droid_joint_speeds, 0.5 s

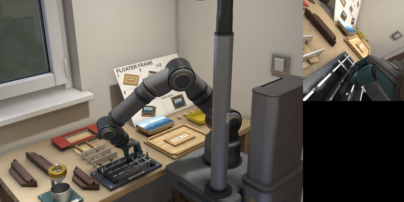R joints -78 34 -23 101 -12 79 146, 296 243 37, 1 -5 -100, 7 -100 6, 7, tips 12 30 105, 17 50 105, 3 49 105. Torso joints 523. Base. Camera -700 928 749, 73 -58 -36, -63 -77 -4

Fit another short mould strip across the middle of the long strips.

[-0.01, -0.06, -0.01, -0.02, -0.03, 0.06, -0.03, 0.86, 0.000, 0.000, 0.000, 0.000, 0.000, 0.000, 0.000, 0.000, 0.000, 0.000, 0.000, 0.000, 0.000]
